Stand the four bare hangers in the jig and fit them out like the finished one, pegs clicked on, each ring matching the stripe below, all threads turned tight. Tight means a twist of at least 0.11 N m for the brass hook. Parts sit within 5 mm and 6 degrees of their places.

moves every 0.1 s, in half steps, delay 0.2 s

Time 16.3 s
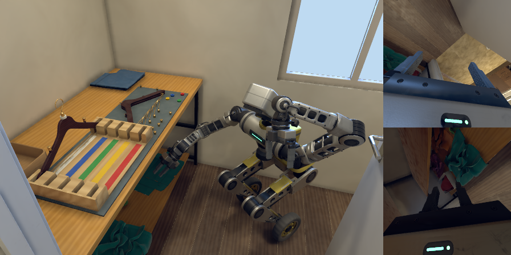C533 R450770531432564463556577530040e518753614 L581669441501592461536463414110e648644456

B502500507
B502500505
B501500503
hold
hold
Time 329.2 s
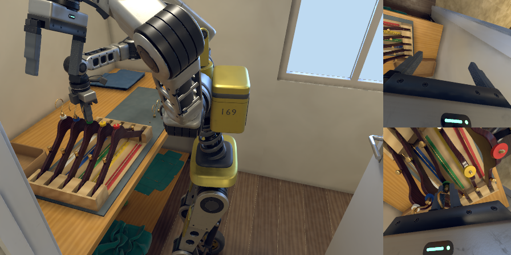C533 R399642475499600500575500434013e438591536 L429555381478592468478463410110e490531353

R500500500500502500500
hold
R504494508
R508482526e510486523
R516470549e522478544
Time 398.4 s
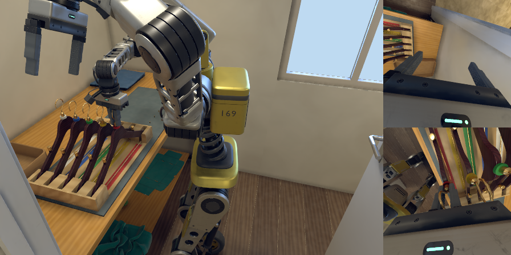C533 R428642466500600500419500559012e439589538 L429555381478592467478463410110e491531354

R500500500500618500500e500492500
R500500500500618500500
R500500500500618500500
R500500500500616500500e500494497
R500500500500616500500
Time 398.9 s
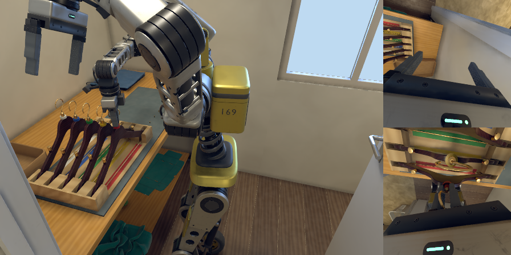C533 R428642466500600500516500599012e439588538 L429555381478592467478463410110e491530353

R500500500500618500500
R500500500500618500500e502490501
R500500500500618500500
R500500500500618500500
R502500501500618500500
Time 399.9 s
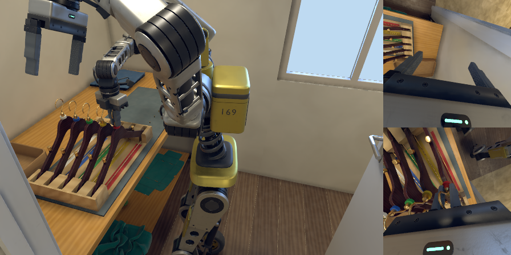C533 R428642466500600500579500439013e439585538 L429555381478592467478463410110e491530353

hold
hold
R500500500500504500533
hold
hold
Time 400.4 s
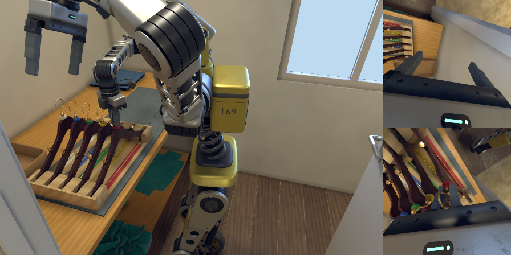C533 R428642466500600500574500433027e439585538 L429555381478592467478463410110e491530353

hold
R500498503500500500500
R505488516
R510476533
R518464556
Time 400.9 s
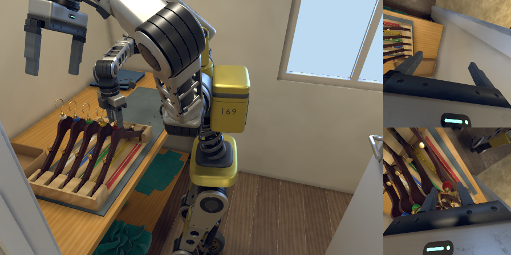C533 R428641468500600500574500432046e440585539 L429555381478592468478463410110e491530353

R527454578
R535454594e565478584
R540460600e578484589
R544466598e586494585
R543470592e587500573
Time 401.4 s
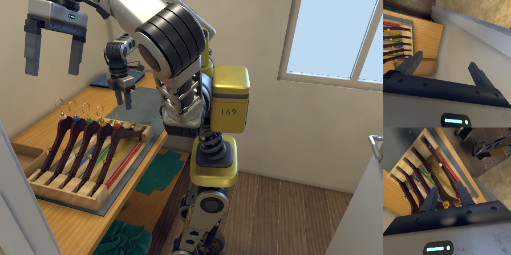C533 R436630489499600500574500432046e454580559 L429555381478592468478463410110e491531353

R533476572e573500553
R523484552
R512492527
hold
hold
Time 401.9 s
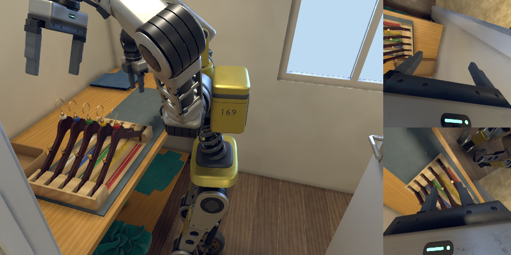C533 R444624506500600500574500432046e472581572 L429555381478592468478463410110e491531353

hold
hold
hold
hold
hold
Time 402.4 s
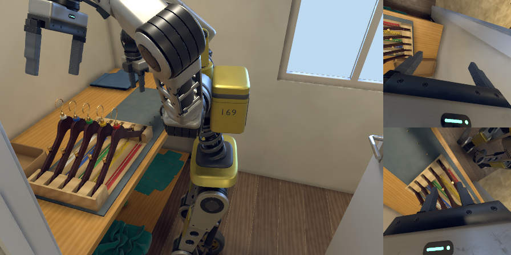C533 R444624506500600500574500433046e472581572 L429555381478592467478463410110e491531353

hold
hold
hold
hold
hold
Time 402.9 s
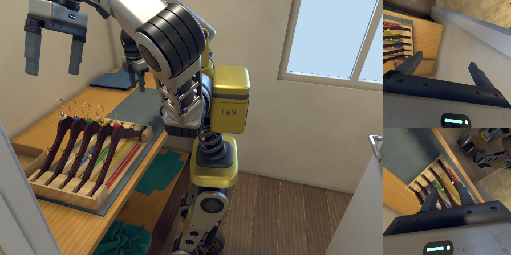C533 R444624506500600500574500432046e471581571 L429555381478592467478463410110e491531353

done
